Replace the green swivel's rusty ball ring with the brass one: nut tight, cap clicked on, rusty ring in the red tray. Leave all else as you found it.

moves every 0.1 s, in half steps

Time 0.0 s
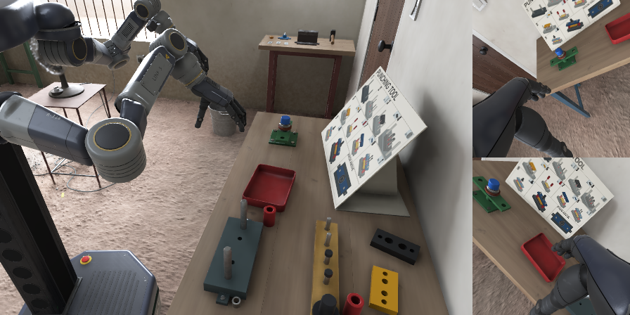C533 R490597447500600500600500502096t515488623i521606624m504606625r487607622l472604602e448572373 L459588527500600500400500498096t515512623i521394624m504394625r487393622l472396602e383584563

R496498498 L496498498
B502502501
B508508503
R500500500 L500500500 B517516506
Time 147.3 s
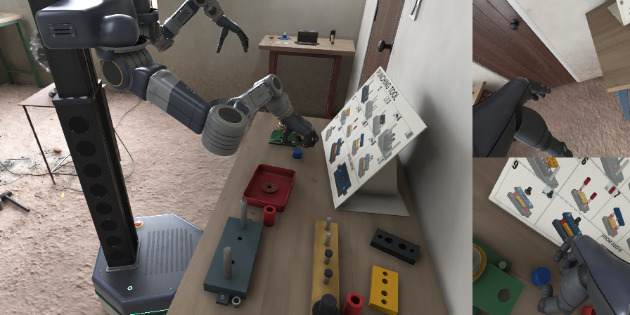C533 R554637482500600500598500482026t516519606i516575607m507543574r490541566l479539560e494583414 L496588599500600500401500484096t515512623i521394624m504394625r487393622l472396602e416584624

R500528500
R498530499
R499524497t500503500i500496500
R499520497t501504500i501495500e499504502
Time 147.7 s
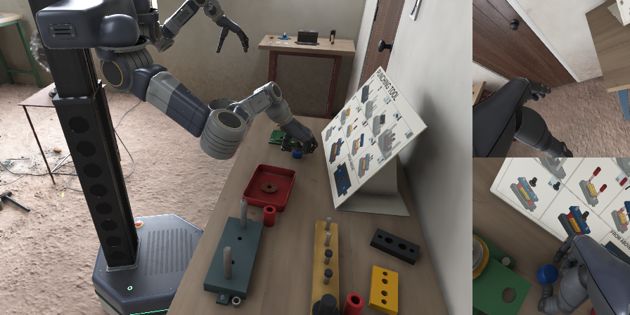C533 R554643482500600500598500482023t516520606i516573607m507543574r490541566l479539560e493587414 L496588598500600500401500484096t515512623i521394624m504394625r487393622l472396602e416584624

R498520499i501495500
R498512499i501495500
R498504499t500501500i500495500
Ri500498500
Rt500507498i501494497m500500499r500500499l500500499
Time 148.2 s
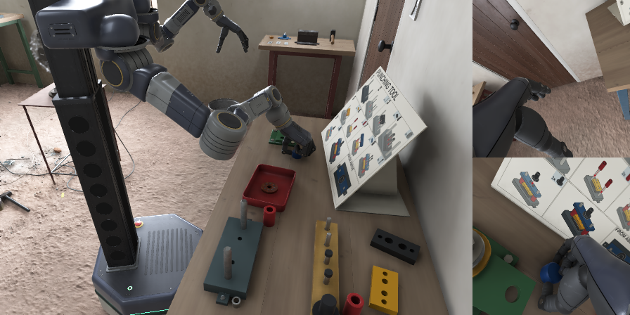C533 R554646482500600500598500482018t517522606i517568607m507543574r490541566l479539560e493587415 L496588599500600500401500484096t515512623i521394624m504394625r487393622l472396602e416584624

Rt501516494i502486493m500500497r500500497l501500497
Rt502522491i504481489
Rm500500497r500500497l501501497
R498492499t502523491i504478489m500500497r500500497l501500497
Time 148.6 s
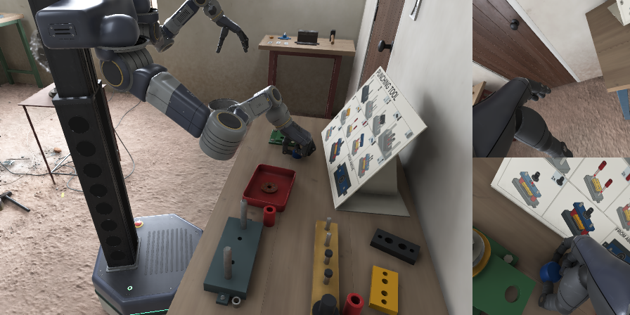C533 R554646482500600500598500482016t517524606i519568607m507543571r490540563l479539557e493587415 L496588598500600500401500484096t515512623i521394624m504394625r487393622l472396602e416584624

R498480499500498500500m500500497l500500498
R498454499500496500500i502478488m500500497r500500497l500500498
R497430501500494500500e510466494
R493414512500492500500t503523489m500500497r500501497l500501498e516456500
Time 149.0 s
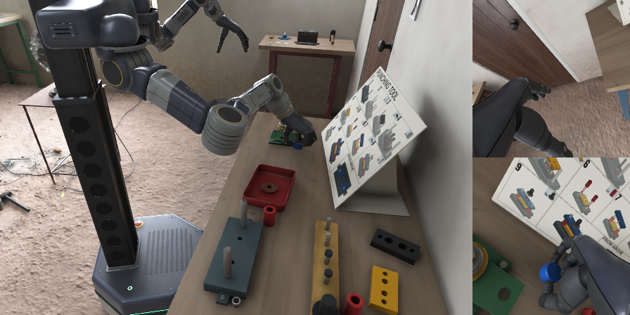C533 R554634482500600500599500485016t517524607i520567608m507543567r491540559l479539554e494583413 L496588598500600500401500484096t515512623i521394624m504394625r487393622l472396602e416584624

R490410527500492500500e521456511
R484424551500492500500e527464530
R479444570500492500500m500501498r499501498l500501499e532472551
R475470584500492500500e531484564
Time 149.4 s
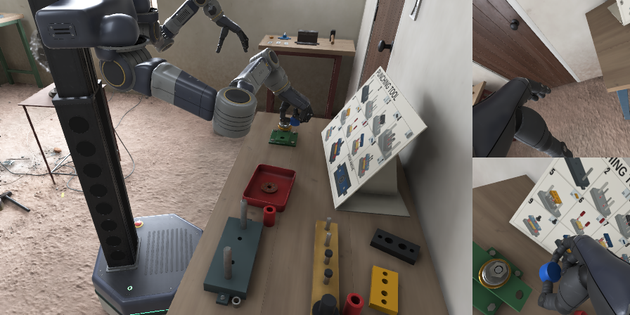C533 R550619495500600500600500492016t518525607i520568608m507544564r490542557l478541552e500575419 L496588598500600500401500484096t515512623i521394624m504394625r487393622l472396602e415584624

R473494590500492500500e528494571
R476510580500492500500e520502565
R481520560500492500500e511510551
R488522532e504512527
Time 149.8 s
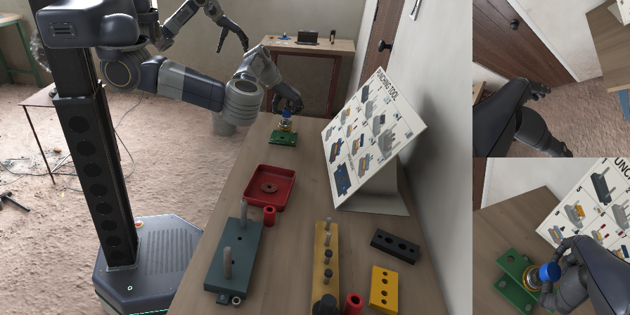C533 R546622511500600500600500498016t518525607i520568608m507544563r490542556l478541552e504575433 L496588599500600500401500484096t515512623i521394624m504394625r487393622l472396602e416584624

R494520508e499510506
R499512497
hold
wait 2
R497500496
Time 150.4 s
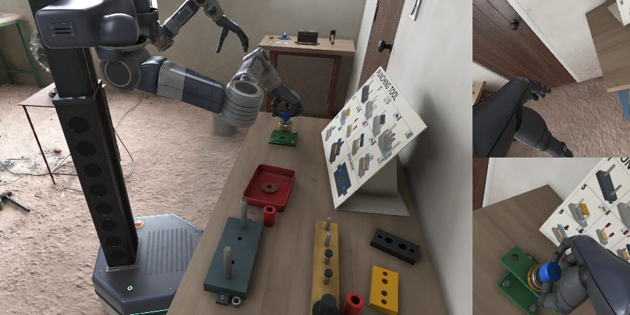C533 R546624511500600500600500498016t518525607i520568608m507544563r490542556l478541552e504576434 L496588599500600500401500484096t515512623i521394624m504394625r487393622l472396602e415584624

R498504495
R498508495
R498510495
R499512497
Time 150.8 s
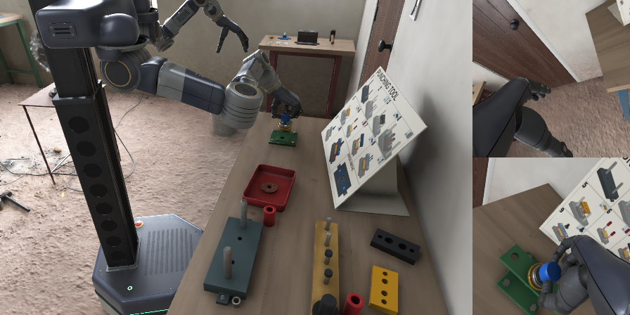C533 R546626511500600500600500498016t518525607i520568608m507544563r490542556l478541552e504577433 L496588599500600500401500484096t515512623i521394624m504394625r487393622l472396602e415584624

R498514499
R498516499
R498516499
R497518496
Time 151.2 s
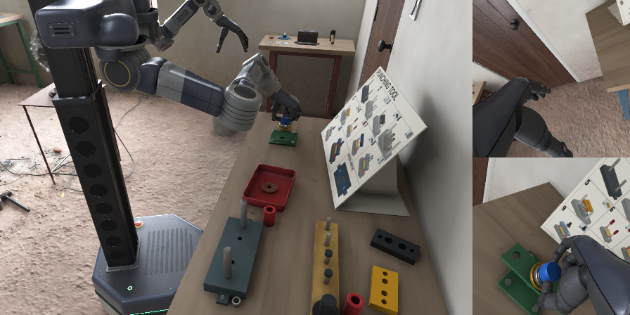C533 R546628511501600500600499498016t518525607i520568608m507544563r490542556l478541552e504579433 L496588599500600500401500484096t515512623i521394624m504394625r487393622l472396602e415584624

R499526497
R499532497
R499534497499500502500
R499534497
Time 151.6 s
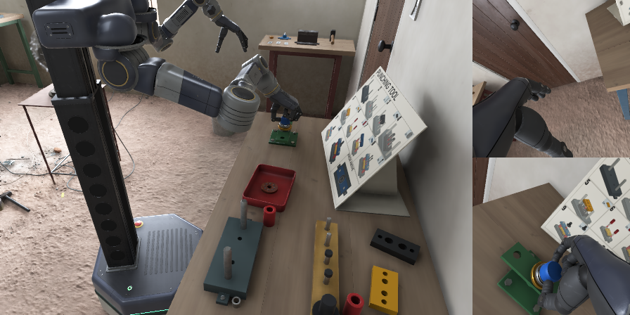C533 R546629511502600501600498498017t518525605i520569607m507544563r490542556l478541552e503580433 L495588598500600500401500484096t515512623i521394624m504394625r487393622l472396602e416584624

Rt501522492m500501499r500501499l500501499
hold
hold
R499522497
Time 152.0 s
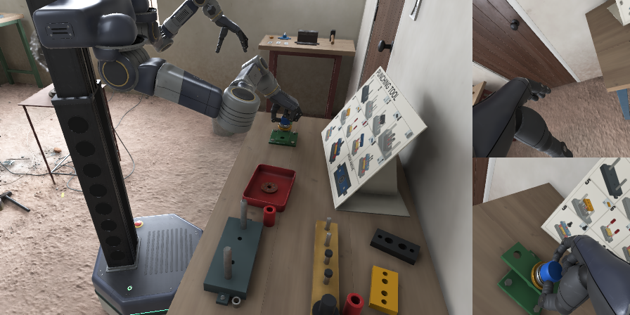C533 R546630511502600501600498498017t517524606i520568606m507545562r490543556l478542551e503580433 L496588598500600500401500484096t515512623i521394624m504394625r487393622l472396602e416584624

R499512497
R499502497e504492502
R496496498
R496494498
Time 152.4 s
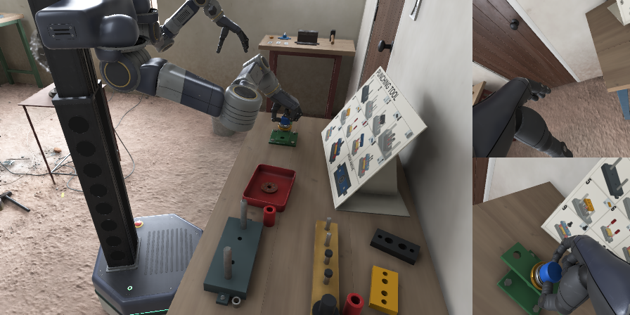C533 R546629511500600500600500498017t517524607i520567607m507545562r490543556l478542551e504579433 L496588599500600500401500484096t515512623i521394624m504394625r487393622l472396602e416584624

Rt502524489
hold
hold
Rt501518492i501483491
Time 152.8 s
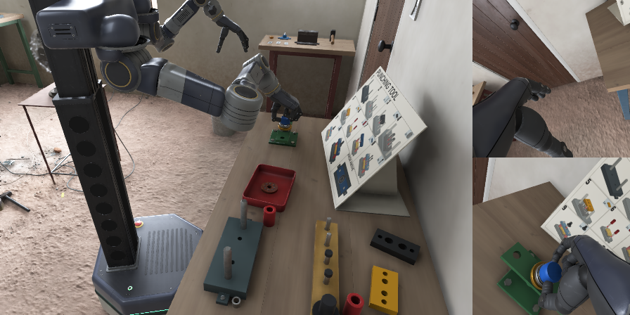C533 R546629511500600500600500498017t517525607i519567608m507545562r490543556l478542551e504578433 L496588599500600500401500484096t515512623i521394624m504394625r487393622l472396602e416584624

Rt500506498i500494498
Rt500499500i501500500
Rt500497500i501502500
Rt500496500i500503500
Rt500495500i500504500
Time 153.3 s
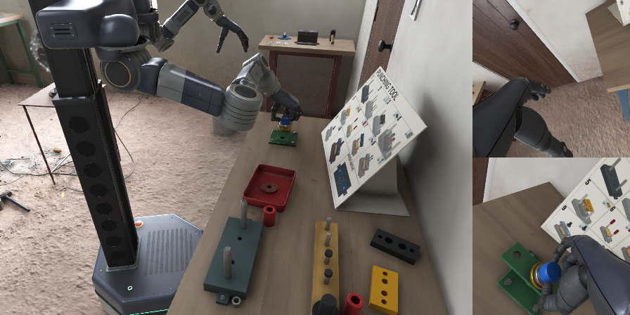C533 R546628511500600500600500498021t517522607i520570608m507545562r490543556l478542551e504578433 L496588599500600500401500484096t515512623i521394624m504394625r487393622l472396602e416584624

Rt499495500i498508500m500499505r500499504l501498504
Ri497506499m500498507l500499503
Rm500499508r500498506l501498506
Rt500500499m500500506r500499503l500499503
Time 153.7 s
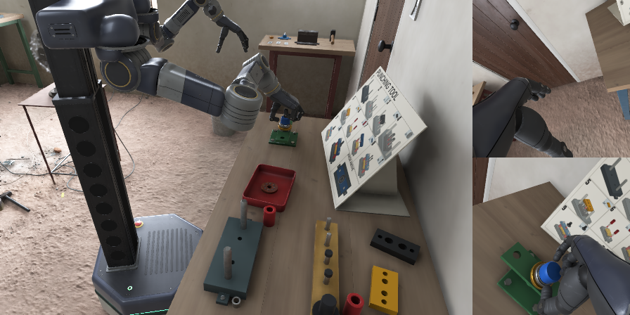C533 R546629511500600500600500498028t516517607i517577607m507543569r490541560l478540555e504578433 L496588599500600500401500484096t515512623i521394624m504394625r487393622l472396602e416584624

R499496497m500500505l500500503
R499474497r500500502l500500502
R499450497
R495440497r500500502e507468499
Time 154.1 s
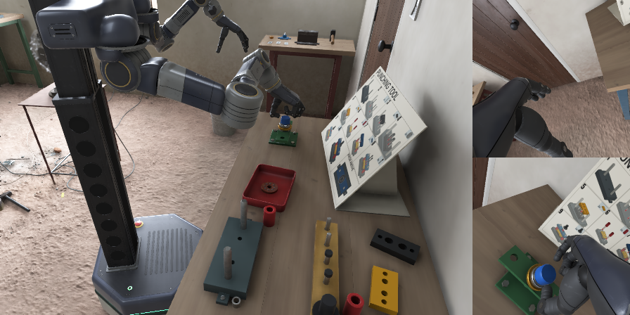C533 R546623511500600500600500498028t516517606i517577607m507543574r490540563l478540558e504576433 L496588599500600500401500484096t515512623i521394624m504394625r487393622l472396602e416584624

R489438494r500500502l501500501
R477436488r500500502
R465440481r500500502
R459458476l500499501
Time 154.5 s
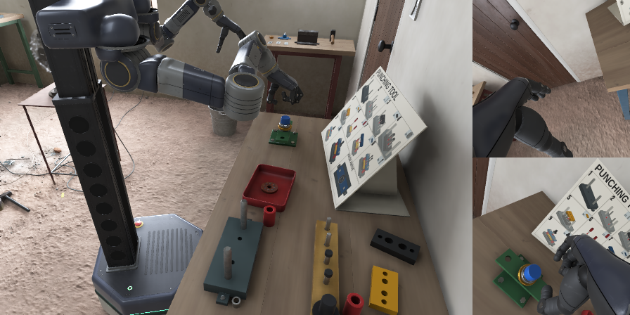C533 R541610509500600500600500498028t516517606i517577607m507543574r490540565l479540559e505570431 L496588599500600500401500484096t515512623i521394624m504394625r487393622l472396602e416584624

R459480476e496490482
R474494486
hold
R498500499
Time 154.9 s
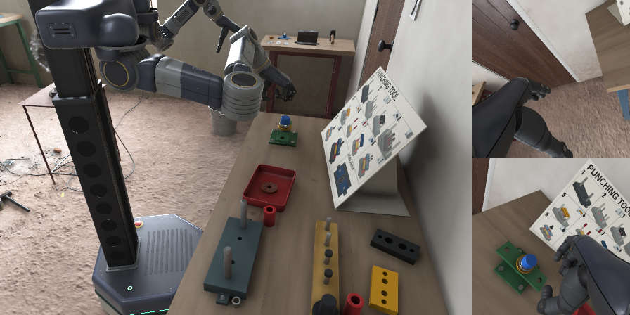C533 R536607506500600500600500498028t516517606i517577607m507543574r490540566l478539560e504569428 L496588598500600500401500484096t515512623i521394624m504394625r487393622l472396602e416584624

hold
hold
hold
hold
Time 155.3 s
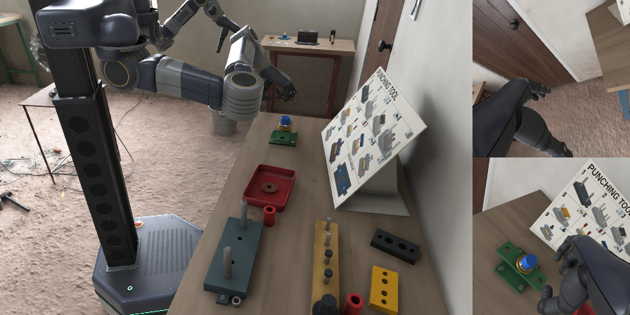C533 R536607506500600500600500498028t516517606i517577607m507543574r490540566l478539560e504569428 L496588599500600500401500484096t515512623i521394624m504394625r487393622l472396602e416584624

hold
hold
hold
hold
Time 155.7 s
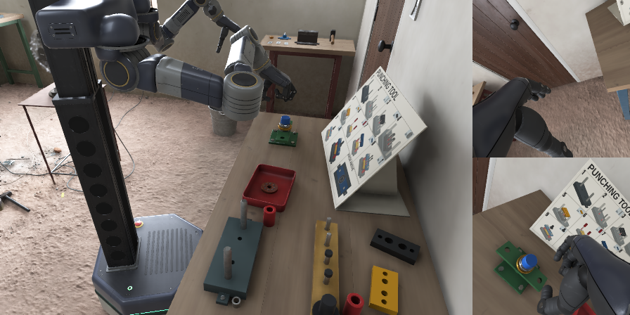C533 R536607506500600500600500498028t516517606i517577607m507543574r490540566l478539560e504569429 L496588599500600500401500484096t515512623i521394624m504394625r487393622l472396602e416584624

done
